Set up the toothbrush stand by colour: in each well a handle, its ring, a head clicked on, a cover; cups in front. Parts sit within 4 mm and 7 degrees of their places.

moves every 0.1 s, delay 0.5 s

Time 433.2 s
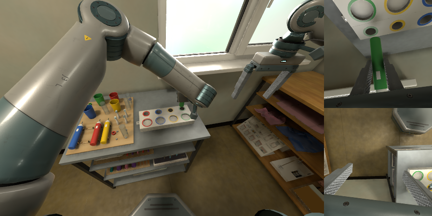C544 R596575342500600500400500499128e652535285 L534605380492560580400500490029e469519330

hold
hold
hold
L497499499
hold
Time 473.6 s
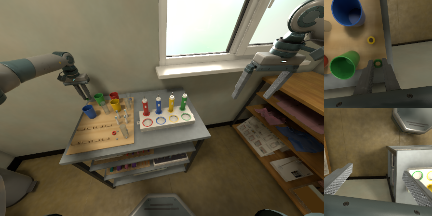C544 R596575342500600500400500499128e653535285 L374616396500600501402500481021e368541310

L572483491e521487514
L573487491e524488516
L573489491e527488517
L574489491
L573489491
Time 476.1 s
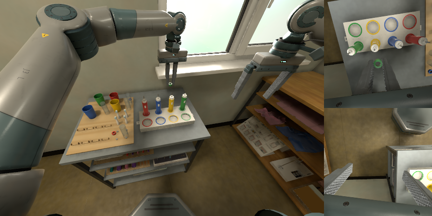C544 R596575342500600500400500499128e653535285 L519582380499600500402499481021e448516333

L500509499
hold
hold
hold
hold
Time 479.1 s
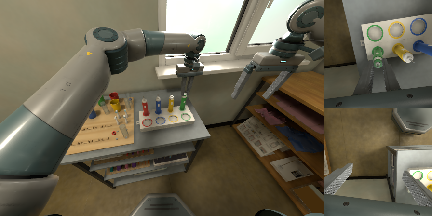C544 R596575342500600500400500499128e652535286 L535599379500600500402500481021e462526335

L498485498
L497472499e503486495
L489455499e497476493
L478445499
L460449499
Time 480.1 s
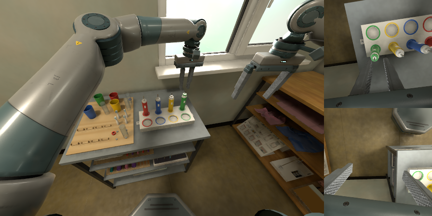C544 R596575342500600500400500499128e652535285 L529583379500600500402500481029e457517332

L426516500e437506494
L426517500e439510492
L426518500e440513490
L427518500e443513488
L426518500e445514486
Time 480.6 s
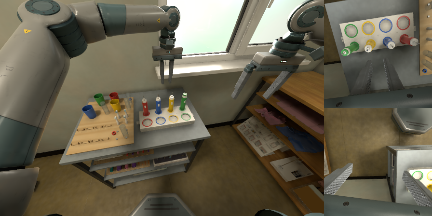C544 R596575342500600500400500499128e653535285 L501581380500600501402500481029e430513331

L427517500e447515484
L426517500e449516482
L427517500e452516481
L426518500e454516479
L427518501e457517478
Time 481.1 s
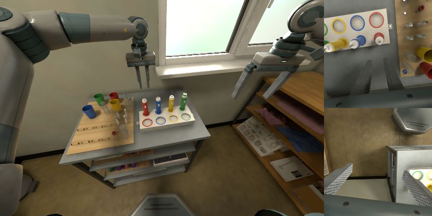C544 R596575342500600500400500499128e653535285 L471588380500600500402500481029e404517327

L427518501e460517478
L427518501e463516477
L427517500
L427517500
L427518500
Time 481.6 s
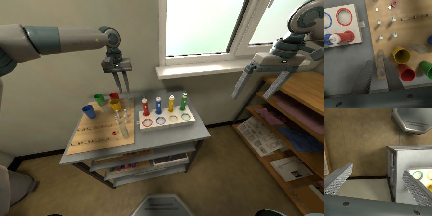C544 R596575342500600500400500499128e653535285 L441596381500600500402500481029e383523318

L427520500
L428523501
L430526501e481517484
L436533500
L444538500
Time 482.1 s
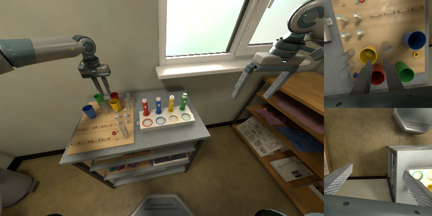C544 R596575342500600500400500499128e653535285 L408604382500600500402500481029e368530308

L461539499
L478534499
L492522499
L498511499
hold
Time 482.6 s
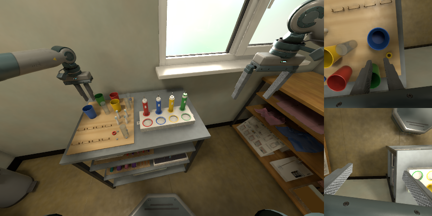C544 R596575342500600500400500499128e653535285 L383615383500600500402500481029e359538301

hold
hold
hold
L501499499
L502499500
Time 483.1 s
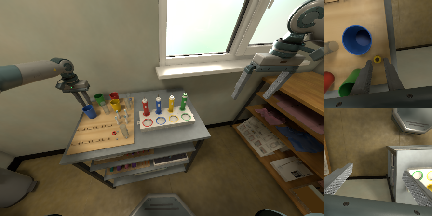C544 R596575342500600500400500499128e653535285 L377625383500600500402500481029e358543301

L503499500
hold
L501499499
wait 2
L499508499
L499517499
L499524499
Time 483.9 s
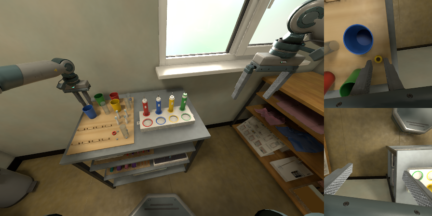C544 R596575342500600500400500499128e653535285 L378625383500600500402500481029e358543301

L499523499
L500516499
hold
L500502499
hold
L500499500500500500484
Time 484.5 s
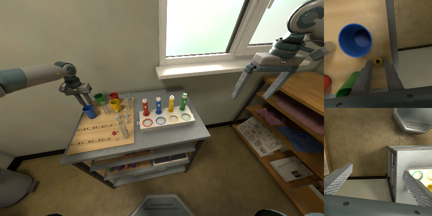C544 R596575342500600500400500499128e653535285 L378631383500600500402500481029e359546301

hold
hold
L500499499
L500497499
L500487498500500500490
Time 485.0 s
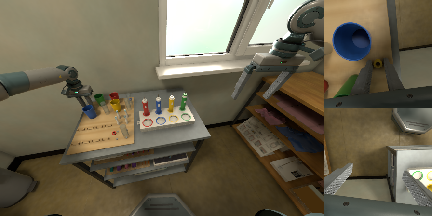C544 R596575342500600500400500499128e653535285 L378634383500600500402500481021e359547302

L503474499e502487500
L511458498e503479500
L522448498
L537446497
L548451496
L558460495
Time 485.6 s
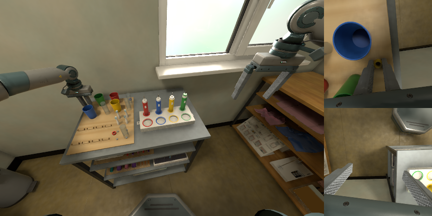C544 R596575342500600500400500499128e653535285 L378632383500600500402500481021e358546301

L563468495e520480517
L566475495e523481519
L568478495
L569481495
L570482495
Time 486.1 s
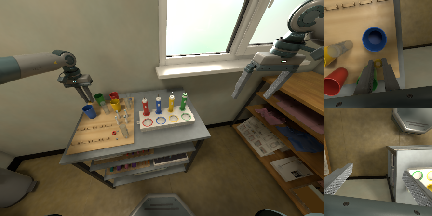C544 R596574342500600500400500499128e653535285 L390612382499600500402499481021e361536303

L569483495
L569483495e537485524
L569483495e540484524
L569482495e543484524
L569482495e544486523
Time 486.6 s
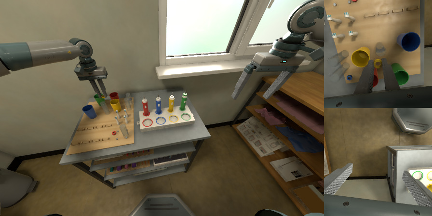C544 R596575342500600500400500499128e653535285 L417603381499600500402499481021e371529311

L569482495e546487522
L569483495e549488521
L569483495e551489520
L569483495e553490518
L569483495e555490516
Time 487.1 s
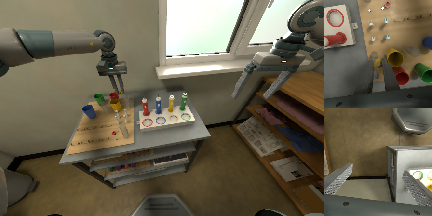C544 R596575342500600500400500499128e653535285 L449595379499600500402499481021e387522320

L568484495e557491514
L569484495
L569486495
L568489495
L562497495
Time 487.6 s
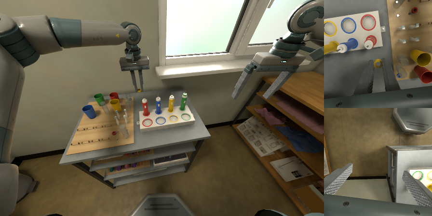C544 R596575342500600500400500499128e653535285 L478588377499600500402499481021e408516328

L553505496
L535514497
L518518498e517510504
L506515499
L500508499
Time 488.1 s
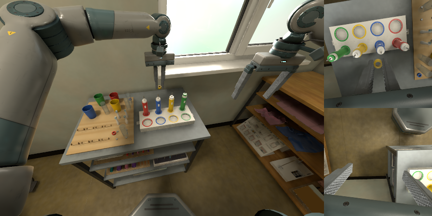C544 R596575342500600500400500499128e653535285 L506584375499600499402499481021e433514332

hold
hold
hold
hold
hold
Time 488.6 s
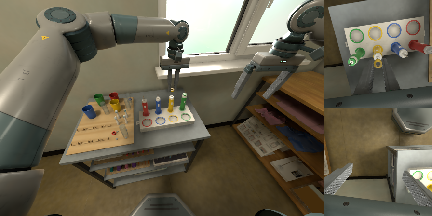C544 R596575342500600500400500499128e652535285 L515589375499600500402499481021e441517334

hold
L497499498
hold
hold
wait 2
L500507499
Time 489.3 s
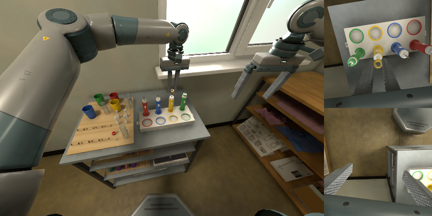C544 R596575342500600500400500499128e653535285 L515590375499600500402499481021e441517334

L501515499
L501521499
L500522499
L499520499
L499517499
hold
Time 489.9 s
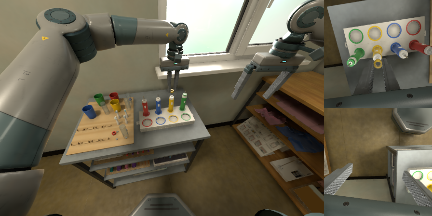C544 R596575342500600500400500499128e653535285 L515591375500600500402499481021e440518334

L499506499
L499504499
hold
hold
L499503499
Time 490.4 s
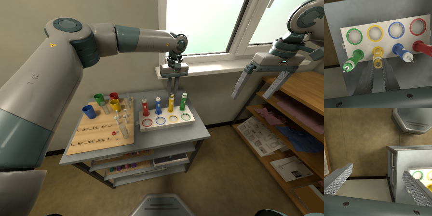C544 R596575342500600500400500499128e653535285 L515599375500600500402500481021e440522335

L498501499500500500510
L498501499500500500509
hold
hold
L499496498
L499487498
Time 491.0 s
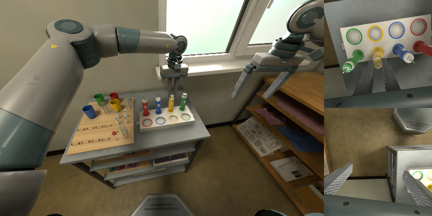C544 R596575342500600500400500499128e653535285 L515599375500600500402500481023e440522336

L498475500
L490462504
L479456509e490480492
L462463515
L448476522
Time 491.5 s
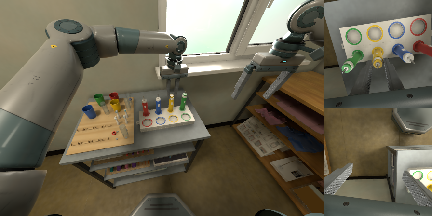C544 R596575342500600500400500499128e653535285 L515598375499600500402499481030e440522335

L440493525
L437505528
L438514527
L438517527
L439519526e469517499
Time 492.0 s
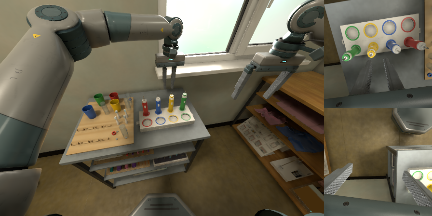C544 R596575342500600500400500499128e652535285 L505584379500600500402500481030e434515333

L438520526e471516498
L438521526
L439522526
L441526526
L443530525
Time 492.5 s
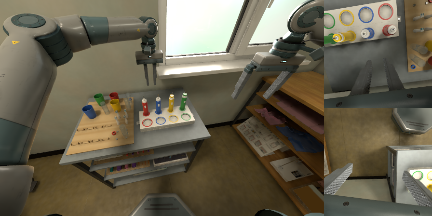C544 R596575342500600500400500499128e653535285 L478590392500600500402500481030e418521332

L447536523
L451542520
L460550516
L470553512
L482548507501500500500
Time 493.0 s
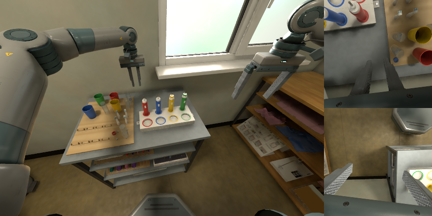C544 R596575342500600500400500499128e653535285 L454601403500600499402500481030e408529332

L491537503
L497522500
hold
hold
hold
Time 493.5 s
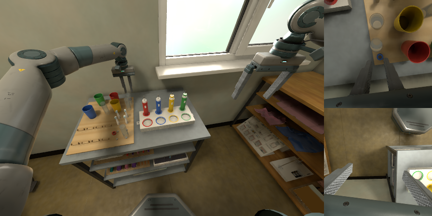C544 R596575342500600500400500499128e653535285 L441619409500600499402500481030e404542333

hold
hold
L500499498
L501499498e505499502
hold
hold
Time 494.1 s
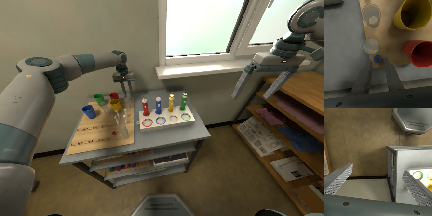C544 R596575342500600500400500499128e653535285 L440625410500600500402500481030e403545333

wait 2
L499509500
L499518500
L499525500
L499523500
L499516499
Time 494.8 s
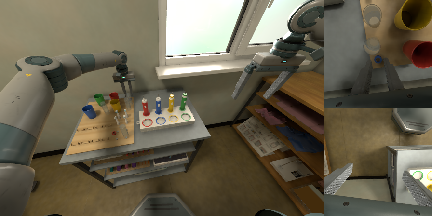C544 R596575342500600500400500499128e653535285 L440625409500600500402500481030e404544333

L499508499
hold
hold
L499500499500500500484
hold
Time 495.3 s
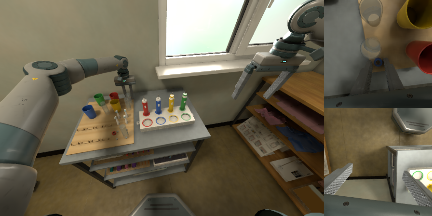C544 R596575342500600500400500499128e653535285 L440633410500600500402500481030e405549334

hold
hold
L499497498
L500487498500500500490
L500474498
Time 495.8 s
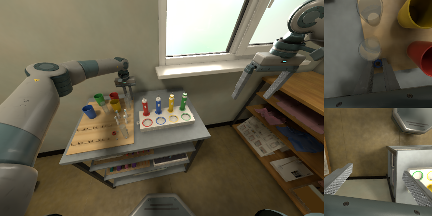C544 R596575342500600500400500499128e653535285 L440634410500600500402500481021e405549334

L503455497
L506442495
L512434490
L518433486e505462495
L526437480e506462494
L533442475
L540450469
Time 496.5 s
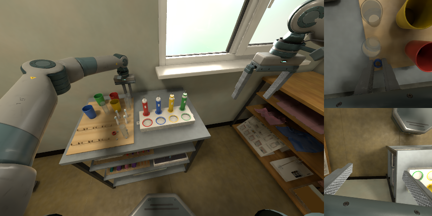C544 R596575341500600500400500499128e653535285 L441625409500600500402500481021e404543333

L545457466
L550464463
L552469462
L554474461e520479499
L555477460e524479500
